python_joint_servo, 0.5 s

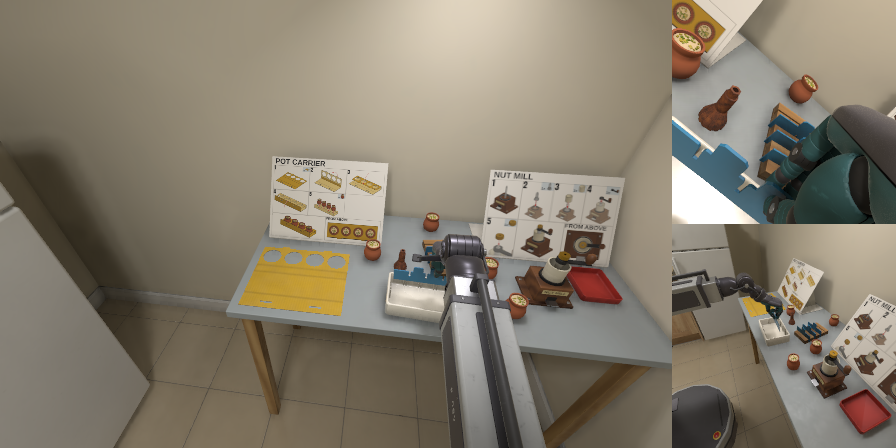R joints 4 94 31 -3 -54 1, 682 -43 932, 7 -5 -100, 99 -9 7, 0, tips 15 41 122, 23 55 121, 6 54 123, -8 28 65, -17 30 57. Torso joints 584. Camera 40 179 1577, 79 7 -61, 9 -100 0
arm.servo_j([0.078, 1.648, 0.031, -0.050, -0.934, 0.017])
arm.gripper.move(0.000)
arm.move_thumb(0.015, 0.041, 0.122)
arm.move_index(0.023, 0.055, 0.121)
arm.move_middle(0.006, 0.054, 0.123)
arm.move_ring(-0.008, 0.028, 0.065)
arm.move_little(-0.017, 0.030, 0.057)
torso.move(0.584)

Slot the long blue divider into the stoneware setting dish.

arm.servo_j([0.064, 1.628, 0.016, -0.077, -0.922, 0.050])
arm.move_thumb(0.016, 0.054, 0.117)
arm.move_index(0.022, 0.050, 0.120)
arm.move_middle(0.005, 0.047, 0.120)
arm.move_ring(-0.008, 0.028, 0.064)
arm.move_little(-0.016, 0.030, 0.057)
